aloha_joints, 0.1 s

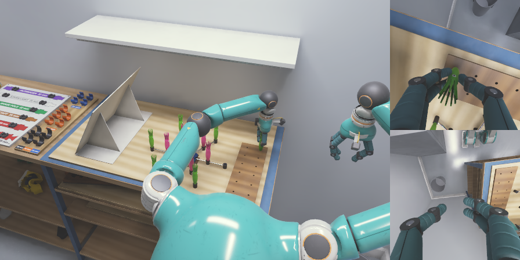R joints 166 93 -86 111 128 -113 -30, 359 -272 327, 16 1 -99, 0 100 1, 31, tips 0 -25 145, 12 24 147, -12 23 147. L joints 121 31 -70 57 -93 95 -109, 638 21 78, 10 1 -99, -94 -33 -10, 9, tips 0 13 144, 12 -14 146, -12 -13 146. Torso joints 376. Base. Camera -486 -124 975, 74 30 -60, 38 -92 0
[2.116, 0.548, -1.225, 0.986, -1.616, 1.661, -1.910, 0.07, 0.000, 0.013, 0.144, 0.012, -0.014, 0.146, -0.012, -0.013, 0.146, 2.891, 1.617, -1.498, 1.935, 2.233, -1.978, -0.528, 0.25, 0.000, -0.025, 0.145, 0.012, 0.024, 0.147, -0.012, 0.023, 0.147, 0.376, 0.000, 0.000, 0.000]

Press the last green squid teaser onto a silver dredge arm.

[2.131, 0.547, -1.221, 0.976, -1.610, 1.675, -1.916, 0.00, 0.000, -0.023, 0.118, 0.012, 0.016, 0.129, -0.012, 0.016, 0.129, 2.891, 1.618, -1.498, 1.936, 2.233, -1.978, -0.528, 0.25, 0.000, -0.024, 0.146, 0.012, 0.024, 0.147, -0.012, 0.023, 0.147, 0.376, 0.000, 0.000, 0.000]
